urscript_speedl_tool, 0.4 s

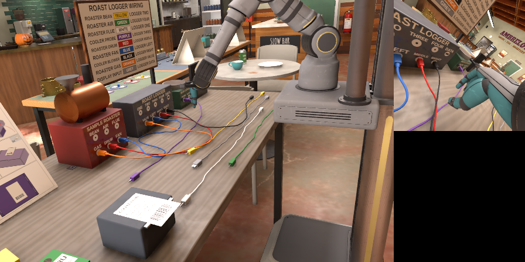R -44 359 1194, -16 96 22, -16 -25 96, 15, tips 12 20 104, 13 58 105, 5 37 62. Base. Camera 448, -3 37 93, 100 8 0

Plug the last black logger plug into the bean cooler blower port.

speedl(in_tool([-0.056, -0.071, -0.021, 0.01, -0.33, -0.60]), a=5)
rq_move(210)
set_thumb([0.000, 0.000, 0.000])
set_index([0.000, 0.000, 0.000])
set_middle([0.000, 0.000, 0.000])
set_base([0.000, 0.000, 0.000])
